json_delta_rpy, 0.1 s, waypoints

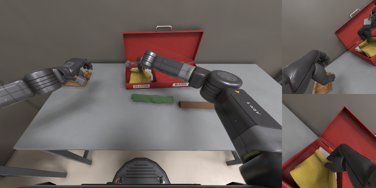R 670 8 948, 22 5 -97, 95 20 23, 0, tips 14 37 126, 20 52 126, 3 52 127, -13 47 121, -28 48 109. L 513 271 1050, 50 -6 -87, -86 9 -50, 40, tips 14 -20 124, 21 -74 125, 4 -75 125, -13 -75 122, -27 -77 109. Base. Head 0 49. Camera 84 2 1398, 64 0 -77, 0 -100 0

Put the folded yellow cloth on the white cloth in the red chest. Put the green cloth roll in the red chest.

{"right": {"position": {"x": 9.9, "y": -1.9, "z": -1.9}, "rotation": {"roll": -0.9, "pitch": 1.9, "yaw": 3.3}, "thumb": {"thumb_x": 3.2, "thumb_y": 26.8, "thumb_z": -10.6}, "index": {"index_x": -0.5, "index_y": -13.8, "index_z": -5.2}, "middle": {"middle_x": 1.3, "middle_y": -9.5, "middle_z": -4.6}, "ring": {"ring_x": 0.0, "ring_y": 0.8, "ring_z": -0.1}, "little": {"little_x": 0.1, "little_y": 0.0, "little_z": 0.0}}, "left": {"rotation": {"roll": 0.1, "pitch": 0.0, "yaw": 0.3}, "thumb": {"thumb_x": 0.1, "thumb_y": 0.1, "thumb_z": 0.0}, "middle": {"middle_x": 0.0, "middle_y": -0.1, "middle_z": 0.0}, "ring": {"ring_x": 0.0, "ring_y": -0.1, "ring_z": 0.0}, "little": {"little_x": 0.1, "little_y": -0.2, "little_z": 0.0}}, "base": {"forward": -0.2, "left": -0.1, "turn_left": 0.0}}
